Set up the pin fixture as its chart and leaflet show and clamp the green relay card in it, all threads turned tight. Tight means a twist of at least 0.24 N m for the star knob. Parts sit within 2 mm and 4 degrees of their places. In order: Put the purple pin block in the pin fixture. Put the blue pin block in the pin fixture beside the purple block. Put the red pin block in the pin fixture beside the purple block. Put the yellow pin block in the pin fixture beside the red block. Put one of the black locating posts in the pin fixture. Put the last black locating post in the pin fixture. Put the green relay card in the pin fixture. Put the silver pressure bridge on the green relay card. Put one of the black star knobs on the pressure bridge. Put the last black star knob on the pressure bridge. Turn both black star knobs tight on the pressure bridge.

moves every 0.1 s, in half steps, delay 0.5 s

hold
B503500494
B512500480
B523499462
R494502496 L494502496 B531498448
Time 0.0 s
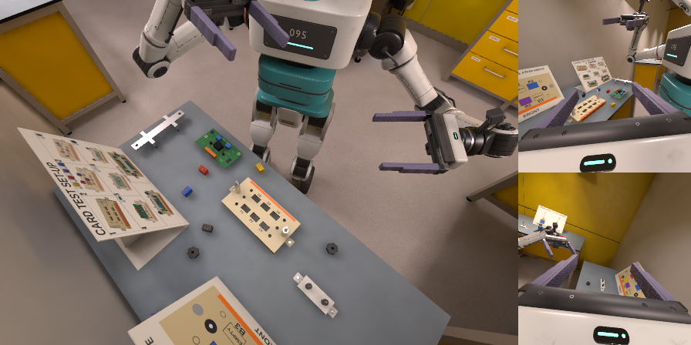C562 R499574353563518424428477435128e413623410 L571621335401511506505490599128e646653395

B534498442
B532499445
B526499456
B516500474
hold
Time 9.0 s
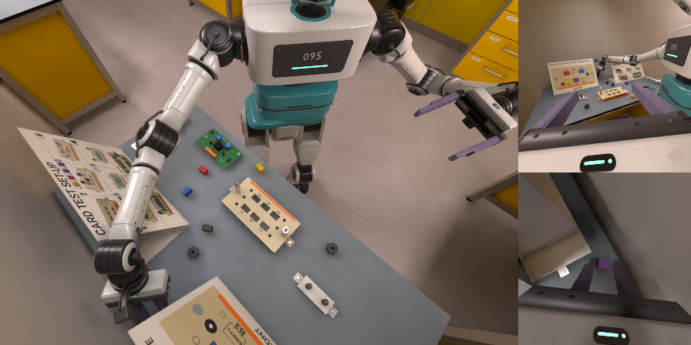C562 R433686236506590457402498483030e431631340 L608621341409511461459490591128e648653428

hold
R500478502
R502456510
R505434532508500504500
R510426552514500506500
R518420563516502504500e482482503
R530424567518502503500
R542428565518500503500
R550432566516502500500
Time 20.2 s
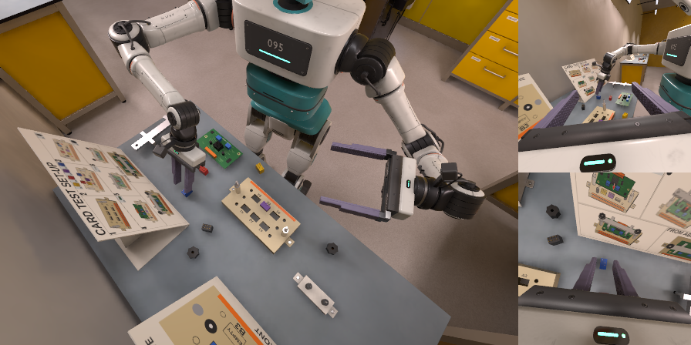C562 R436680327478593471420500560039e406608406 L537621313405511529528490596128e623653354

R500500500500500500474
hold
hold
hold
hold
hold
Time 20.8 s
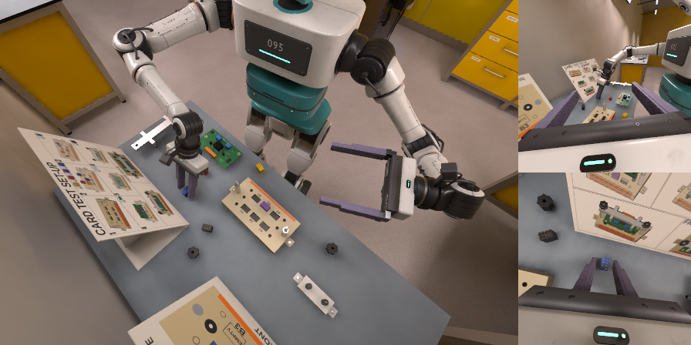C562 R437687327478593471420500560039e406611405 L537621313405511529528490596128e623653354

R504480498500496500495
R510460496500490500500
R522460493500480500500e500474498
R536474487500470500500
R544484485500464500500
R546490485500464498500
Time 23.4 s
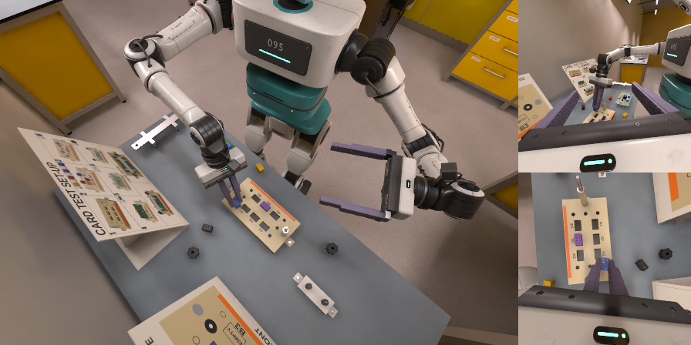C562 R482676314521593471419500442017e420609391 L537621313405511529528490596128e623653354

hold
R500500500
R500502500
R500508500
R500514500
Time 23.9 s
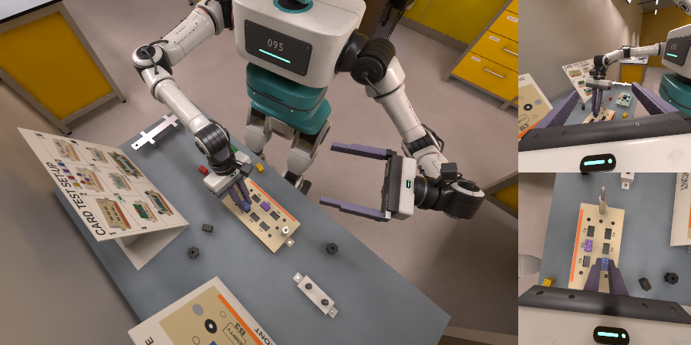C562 R488677312526593475431500427017e424611388 L537621313405511529528490596128e623653354

R500516500
R500516500
R500518500
R500518500
R500510500
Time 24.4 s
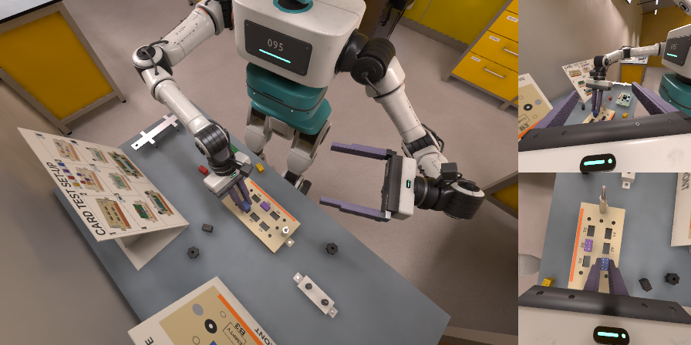C562 R488679312527593476432500427017e424611388 L537621313405511529528490596128e623653354

R500504500
hold
hold
R500504502500500502510
hold
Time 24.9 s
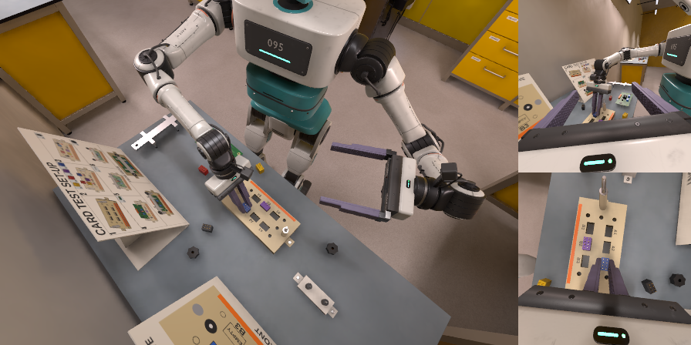C562 R488683312527593475432500427017e424613388 L537621313405511529528490596128e623653354

hold
hold
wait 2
R500490498
R500472500
R496450504500500500513
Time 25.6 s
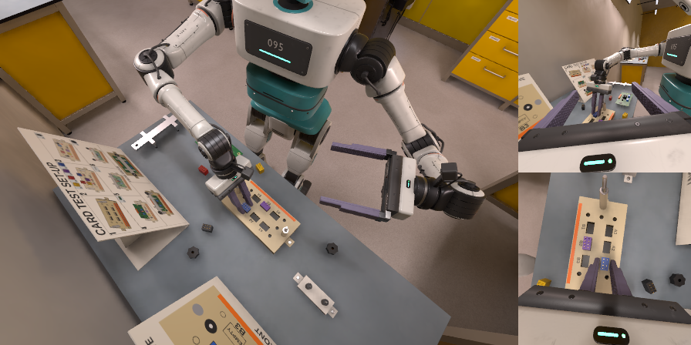C562 R488683312526593475431499427027e424614388 L537621313405511529528490596128e623653354

R490428510
R475418519502498500500
R463422533502496500500e463456531
R449446546500494500500e449466546
R436480560500492500500
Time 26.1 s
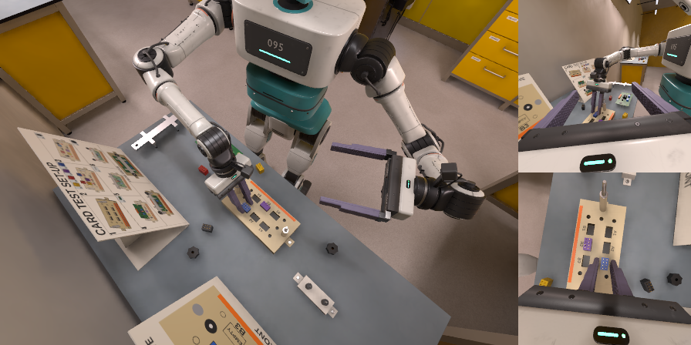C562 R488677312526593475432499427027e424611388 L537621313405511529528490596128e623653354

R428510566502492498500
R426528566502494498500
R430540566502494500500
R432544564502494502500
R434544560502494500500
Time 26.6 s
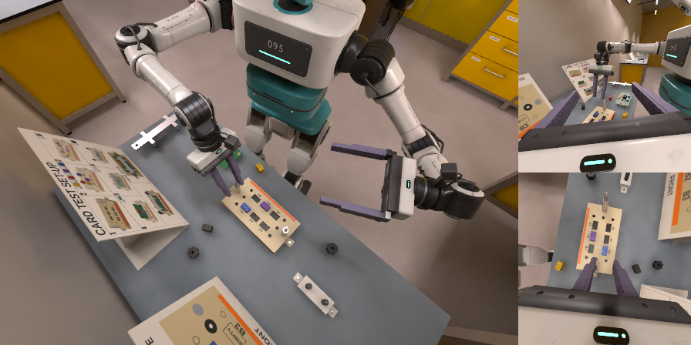C562 R477661323526593476435499424040e412602398 L537621313405511529528490596128e623654353

R436540556502494500500
R448534548502494500500
R463524535
R477514519502498502500
R490506508
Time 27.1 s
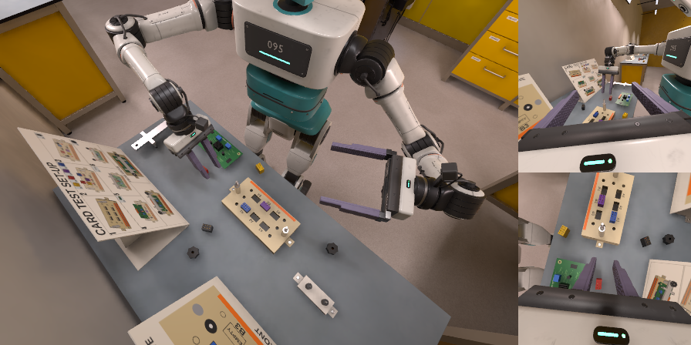C562 R459670339528593477438499421040e400607415 L537621313405511529528490596128e623653353

R498502502
hold
hold
R502522500
R502544500500500498500
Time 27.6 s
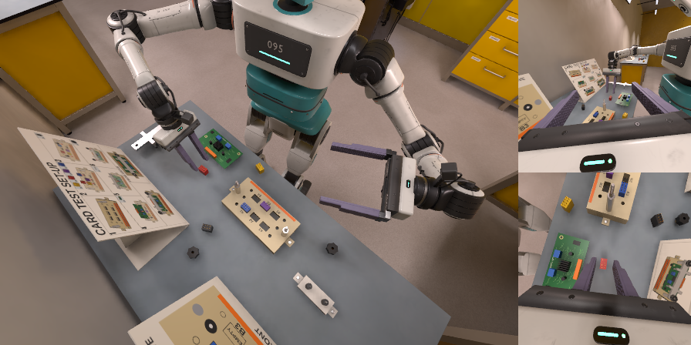C562 R448676348528594479442500419040e395611429 L537621313405511529528490596128e623653353

R502548500
R500538500e502510500
R502522500
hold
hold
R500498500500500500473
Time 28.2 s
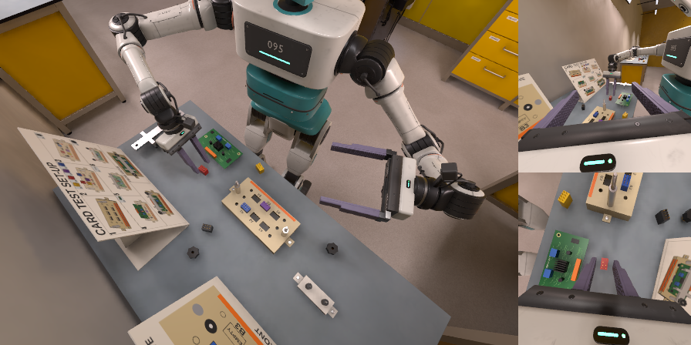C562 R449684349529593480442501419040e395614429 L536621313405511529528490596128e623653353

hold
hold
hold
hold
hold
hold
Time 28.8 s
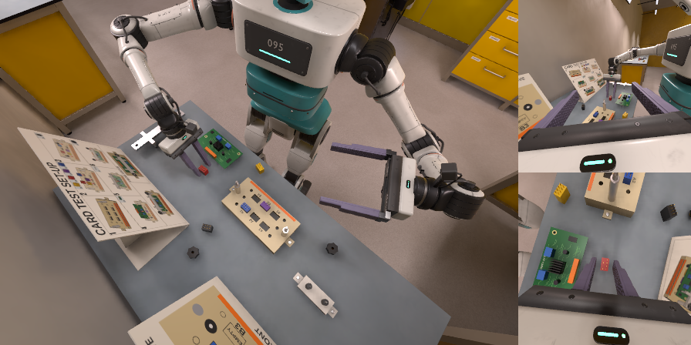C562 R449687349529593480442501419040e395614429 L537621313405511529528490596128e623653354

R500500500500500500495
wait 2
R502478498
R508456492
R529442473500502500500
R551440454500504500500
R562442442500504502500
R568444436498504500500
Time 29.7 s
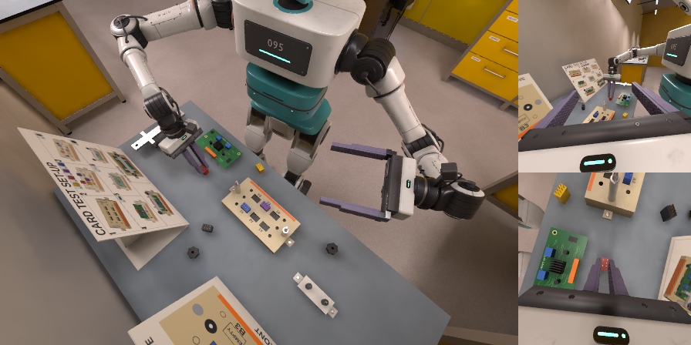C562 R449686349529593480442501419017e395614429 L537621313405511529528490596128e623653354

R570448436498504500500
R570452436500504500500e550468424 Le500500498
R572462432500506500500
R574478430498506500500
R576502430498506500500
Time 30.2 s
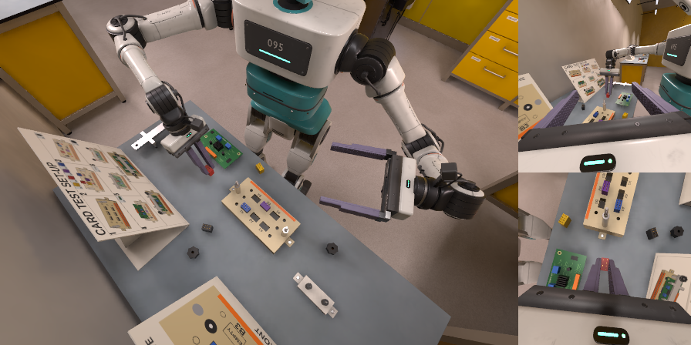C562 R460671338528594479440500420017e401608413 L537621313405511529528490596128e623653354

R574526430498506500500
R572542432
R570546434496504500500
R564548440496506500500
R556546446
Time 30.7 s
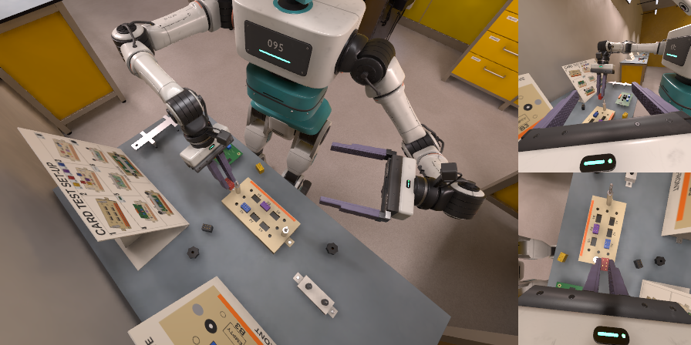C562 R480661319527594478436501423017e418602392 L537621313405511529528490596128e623653354

R539540461498502500500
R521530477498502500500
R506516490
R502506496
hold
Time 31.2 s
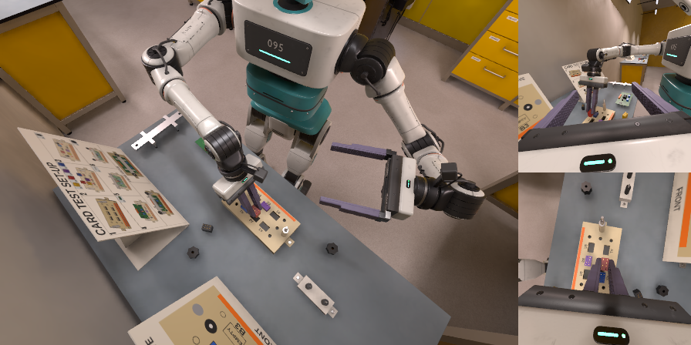C562 R499672302526594477432500426017e440608378 L537621313405511529528490596128e623653354

hold
R498508500
R498516500500502500500
R498518500
R500516500
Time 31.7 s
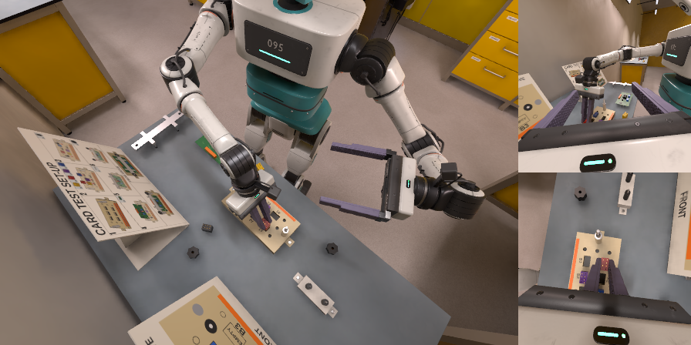C562 R504677298526593476432500427017e445611377 L536621313405511529528490596128e623653354

R500516500
R500518500
R500512500
hold
hold
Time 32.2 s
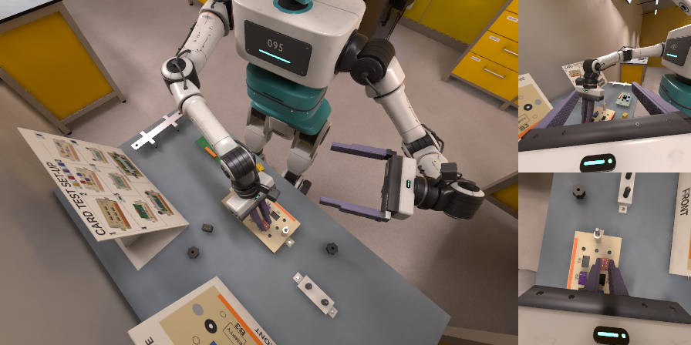C562 R504680298526593475431500427017e445612377 L537621313405511529528490596128e623653354

R500506500502500500510
hold
hold
hold
hold
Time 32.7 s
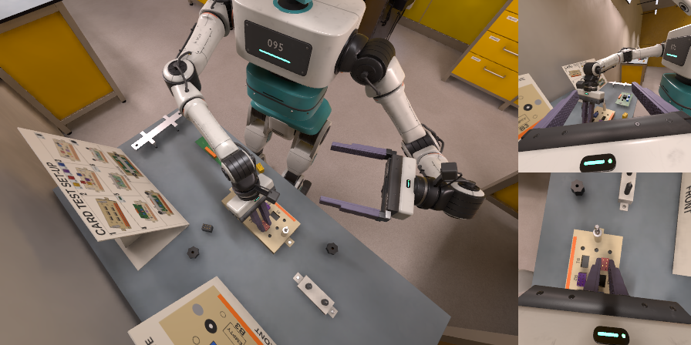C562 R504682297526593475431500427017e445613377 L537621313405511529528490596128e623653354

hold
R500490500
R500474500
R498464516500502500513
R497462546500506500500
R494474572500510500500
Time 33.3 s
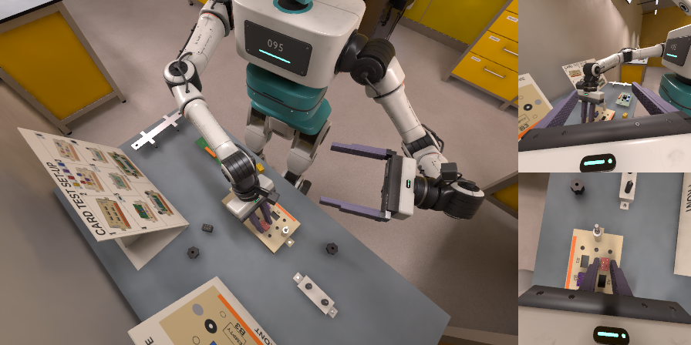C562 R504683298526594476431500427027e446614377 L537621313405511529528490596128e623653354

R491490590500512500500
R491502598502512500500
R491504600502512500500
R491506600502512500500
R491504602502514500500
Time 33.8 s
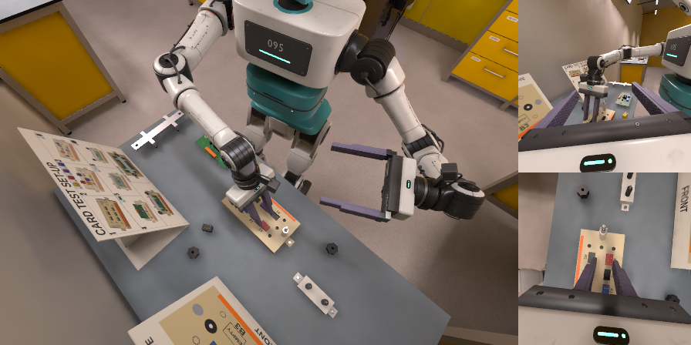C562 R503675306525593474428500431040e437608380 L537621313405511529528490596128e623653354

R491504598502514500500
R491506590504512500500
R494506574504510500500e479494517
R496504556502506500500e486494514
R497502534502504500500e492494508
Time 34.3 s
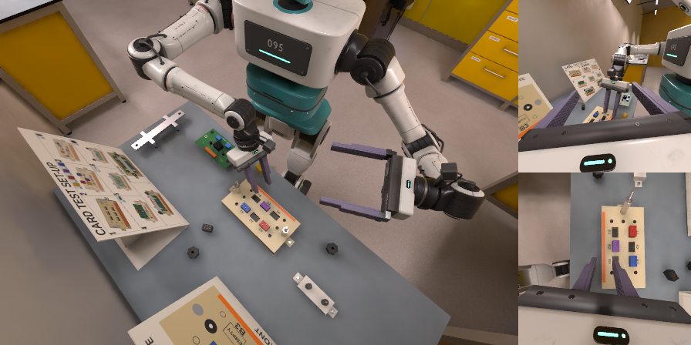C562 R501676330522593471421499439040e423606388 L537621313405511529528490596128e623653354

R498502514
R500500504
hold
hold
R502522500
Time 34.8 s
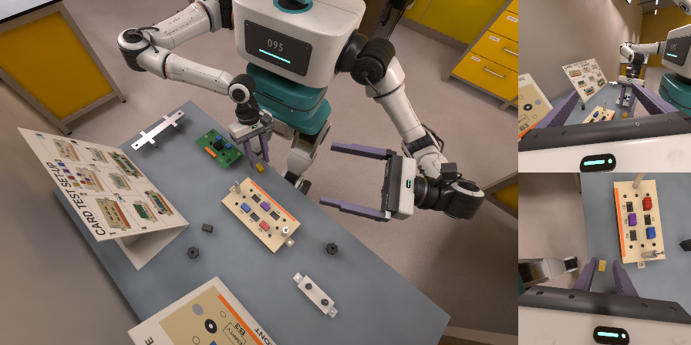C562 R499677351519594470415500447040e415604395 L537621313405511529528490596128e623653354

R502542500500498500500
R502546500
R502538500
R500522500
R500508500
hold
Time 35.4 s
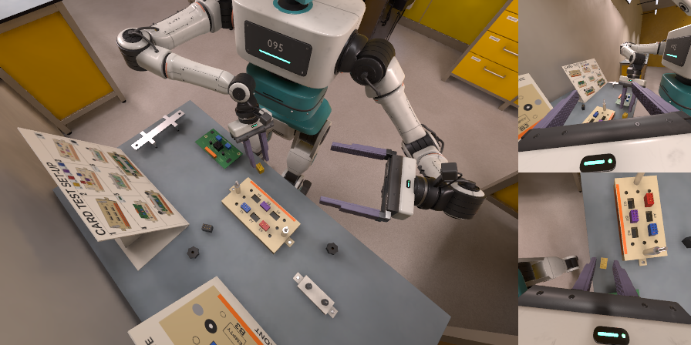C562 R499680352519594471415501447040e416607394 L537621313405511529528490596128e623653354

R500500500500500500473
hold
hold
hold
hold
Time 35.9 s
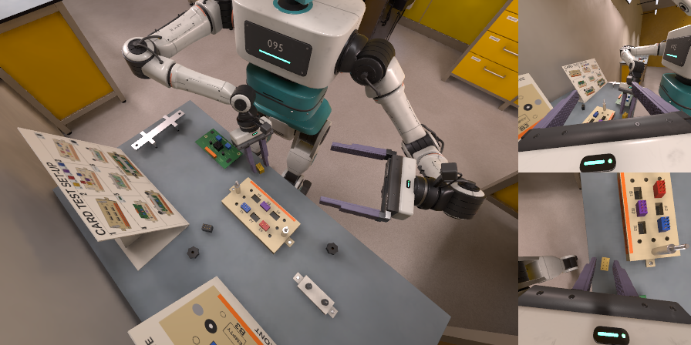C562 R499687352519594471416500446040e416610394 L537621313405511529528490596128e623653354

hold
hold
R500500500500500500495
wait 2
R502478494500498500500
R504456484
R513450452500492502500
R524458421500486500500
R529466403500484500500
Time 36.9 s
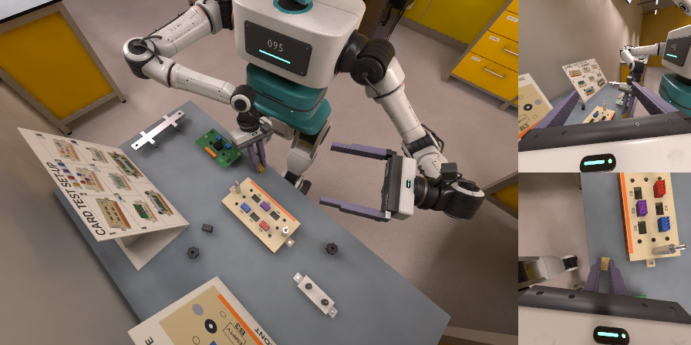C562 R499687351519594471416501446017e416610394 L537621313405511529528490596128e623653354

R529470399498484500500
R529474397498484500500
R529482395498484498500
R527498401498486498500
R523512415496488500500
